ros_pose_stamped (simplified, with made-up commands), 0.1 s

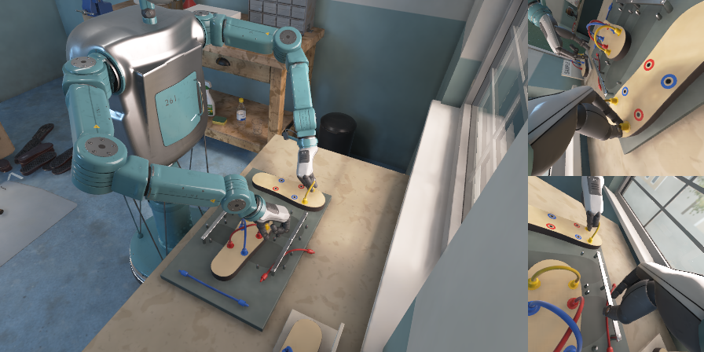R 578 -201 98, 0 0 -100, 71 70 0, 9, tips 15 30 125, 15 64 125, 7 43 74. L 590 76 59, 37 17 -91, -19 98 11, 0, tips 6 -40 124, 16 -56 127, 7 -45 63. Base. Camera 806 -745 817, -33 68 -65, 89 46 3
right_pose: {position: {x: 0.5784, y: -0.2012, z: 0.0981}, orientation: {x: 0.386, y: 0.923, z: 0.001, w: 0.001}}
right_gripper: {position: 0.0087}
right_thumb: {thumb_x: 0.0154, thumb_y: 0.0299, thumb_z: 0.1248}
right_index: {index_x: 0.0153, index_y: 0.0638, index_z: 0.1253}
right_middle: {middle_x: 0.0066, middle_y: 0.0433, middle_z: 0.0742}
left_pose: {position: {x: 0.5901, y: 0.0755, z: 0.0595}, orientation: {x: -0.082, y: 0.975, z: 0.072, w: 0.194}}
left_gripper: {position: 0.0000}
left_thumb: {thumb_x: 0.0063, thumb_y: -0.0401, thumb_z: 0.1245}
left_index: {index_x: 0.0158, index_y: -0.0558, index_z: 0.1267}
left_middle: {middle_x: 0.0067, middle_y: -0.0449, middle_z: 0.0626}
base: {forward: 0.0000, left: 0.0000, turn_left: 0.000}

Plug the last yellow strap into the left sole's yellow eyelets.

right_pose: {position: {x: 0.5795, y: -0.2072, z: 0.0981}, orientation: {x: 0.414, y: 0.910, z: 0.001, w: 0.001}}
right_gripper: {position: 0.0084}
right_thumb: {thumb_x: 0.0154, thumb_y: 0.0297, thumb_z: 0.1249}
right_index: {index_x: 0.0151, index_y: 0.0641, index_z: 0.1253}
right_middle: {middle_x: 0.0066, middle_y: 0.0433, middle_z: 0.0735}
left_pose: {position: {x: 0.5885, y: 0.0771, z: 0.0574}, orientation: {x: -0.082, y: 0.975, z: 0.073, w: 0.193}}
left_thumb: {thumb_x: 0.0165, thumb_y: -0.0626, thumb_z: 0.1169}
left_index: {index_x: 0.0205, index_y: -0.0321, index_z: 0.1173}
left_middle: {middle_x: 0.0067, middle_y: -0.0449, middle_z: 0.0624}
